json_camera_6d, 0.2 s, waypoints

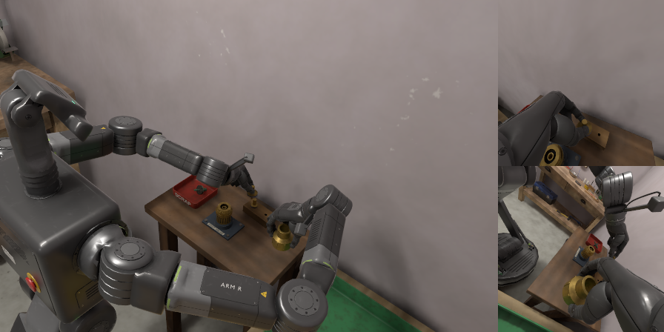R 94 198 1168, -8 77 64, -77 -45 45, 49, tips 15 14 124, 24 78 125, 7 78 125, -10 43 56, -22 42 51. L 7 68 1317, 50 65 57, 5 64 -77, 0, tips 15 -37 124, 16 -59 125, 6 -44 65, -10 -40 58, -21 -40 52. Base. Camera 1040, 8 -77 -63
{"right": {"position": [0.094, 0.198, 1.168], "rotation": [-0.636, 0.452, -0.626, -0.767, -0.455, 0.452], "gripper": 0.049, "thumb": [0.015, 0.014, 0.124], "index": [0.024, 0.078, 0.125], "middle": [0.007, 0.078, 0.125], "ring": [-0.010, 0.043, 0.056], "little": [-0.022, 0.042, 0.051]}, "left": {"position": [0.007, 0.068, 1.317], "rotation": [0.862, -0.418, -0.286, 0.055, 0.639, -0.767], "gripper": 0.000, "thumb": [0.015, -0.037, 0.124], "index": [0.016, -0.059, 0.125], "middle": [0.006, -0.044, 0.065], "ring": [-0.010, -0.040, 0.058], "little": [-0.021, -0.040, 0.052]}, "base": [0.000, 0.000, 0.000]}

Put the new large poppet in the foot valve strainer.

{"right": {"position": [0.094, 0.198, 1.167], "rotation": [-0.636, 0.452, -0.625, -0.768, -0.454, 0.452], "gripper": 0.034, "thumb": [0.018, 0.048, 0.115], "index": [0.022, 0.060, 0.121], "middle": [0.007, 0.062, 0.120], "ring": [-0.010, 0.043, 0.056], "little": [-0.021, 0.041, 0.051]}, "left": {"position": [-0.043, 0.072, 1.307], "rotation": [0.863, -0.415, -0.288, 0.051, 0.639, -0.768], "gripper": 0.000, "thumb": [0.016, -0.047, 0.122], "index": [0.017, -0.051, 0.123], "middle": [0.006, -0.044, 0.064], "ring": [-0.010, -0.041, 0.056], "little": [-0.021, -0.041, 0.052]}, "base": [0.000, -0.001, -0.001]}
